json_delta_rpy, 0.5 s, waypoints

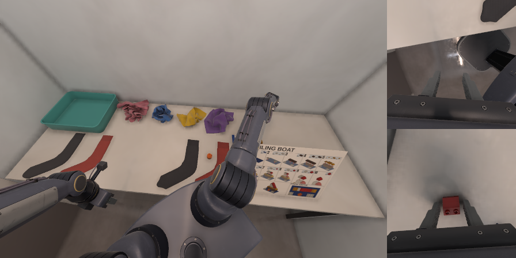R 308 -763 18, 0 0 -100, -100 7 0, 46. L 293 198 201, 0 0 -100, -80 -60 0, 44. Base. Head -33 55. Camera 33 -41 812, 49 -31 -82, -54 -84 0

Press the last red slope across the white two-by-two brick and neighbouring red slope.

{"right": {"position": {"x": 0.3, "y": -0.1, "z": 0.3}, "rotation": {"roll": 0.1, "pitch": 0.1, "yaw": 0.4}, "grip": 0.00}, "left": {"position": {"x": 0.0, "y": -0.2, "z": 0.0}}, "base": {"forward": 0.0, "left": -0.1, "turn_left": 0.0}, "head": {"pan": 0.1, "tilt": 0.0}}
